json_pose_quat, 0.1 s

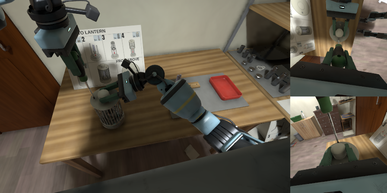R 511 75 946, 1 95 -30, 100 -2 -1, 40. L 510 113 1090, 1 -1 -100, -99 15 -1, 32. Base. Head -12 52. Camera 171 -15 1339, 60 -13 -79, -21 -98 0
{"right": {"position": [0.511, 0.075, 0.946], "rotation": [0.416, -0.578, -0.564, -0.418], "gripper": 0.040}, "left": {"position": [0.510, 0.113, 1.090], "rotation": [0.001, -0.653, 0.758, -0.008], "gripper": 0.032}, "base": [0.000, 0.000, 0.000], "head": [-0.209, 0.909]}

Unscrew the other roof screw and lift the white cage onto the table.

{"right": {"rotation": [0.416, -0.578, -0.564, -0.417], "gripper": 0.001}, "left": {"position": [0.509, 0.113, 1.087], "rotation": [-0.004, -0.814, 0.581, -0.006], "gripper": 0.000}}
